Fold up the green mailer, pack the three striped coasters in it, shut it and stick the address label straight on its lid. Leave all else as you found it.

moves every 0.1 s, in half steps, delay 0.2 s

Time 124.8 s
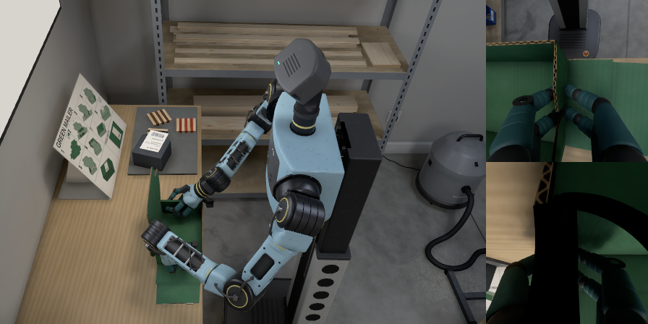C545 R456824514428569495507501400015t518482629i519513628m481512628r481481630e534768579 L470826459528594519509517402000t519502630i519488631m481491630r481504628e518773407

R503462498502498454500i500505502r500498501
R503460498501498452500t500499500
R506456498502498451500 L500514500
R511452498502498454500t500499500 L500508500
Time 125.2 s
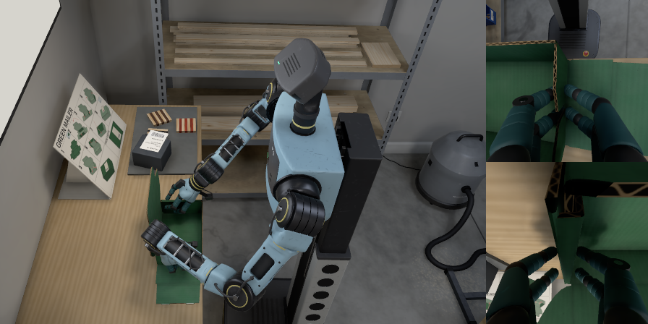C545 R457819514441581496507501400025t518479631i519520630m481520630r481479631e529766580 L470826459528594519509517402000t519502630i519488631m481491630r481504628e518773407

R513448499502498458500m500501501 L502502499
R513454499503498467500 L512500500
R512464497502498477500t500496500i500504500m500504500r500496500 L524500501e517508501
R519478486502498485500m500504500 L539500502
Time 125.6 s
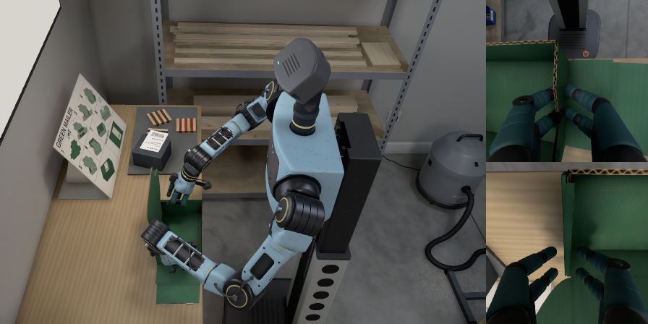C545 R458812514463593497508500400028t518478631i519522631m481522631r481478631e522765579 L470826459528594519509517402000t519502630i519488631m481491630r481504628e518773407

R530488472501500487500 L552502503
R541496456501500490500 L552502503
R546498445501500490500 L546504502
R546500442501500490500 L531510500
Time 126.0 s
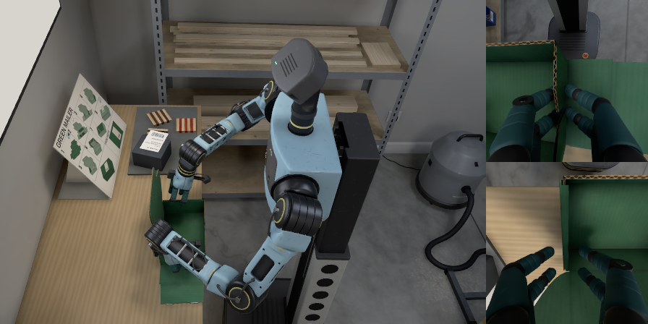C545 R461808513473596498509500400035t518474631i519525631m481525631r481475631e519765577 L474826459528594519509517402000t519502630i519488631m481491630r481504628e522774406

R541502446501500490500 L519516500
R530520450500500486500 L510516501
R517540456502500480500
R508560467501500476500
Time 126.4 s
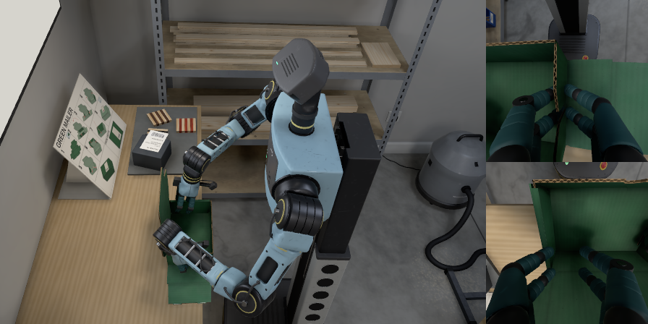C545 R468808505478598498509500400035t518474631i519526631m481526631r481474631e517768571 L478826460528594519509517402000t519502630i519488631m481491630r481504628e525775405

R501572476502500473500
R499570484502500473500
R499564491502500477500
R500552496500500486500
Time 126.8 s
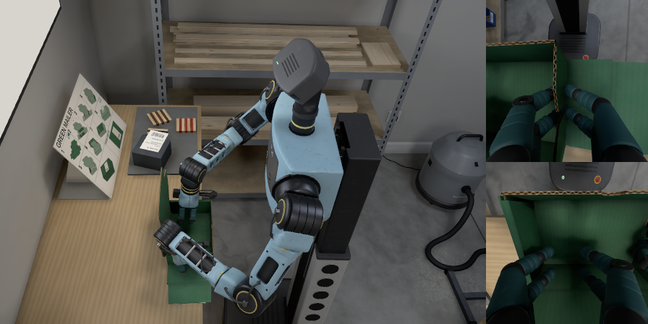C545 R470816499490599499509500400036t518474631i519526631m481526631r481474631e515770564 L479826460528594519509517402000t519502630i519488631m481491630r481504628e525775405

R500542500
R501536502
R501532502
hold
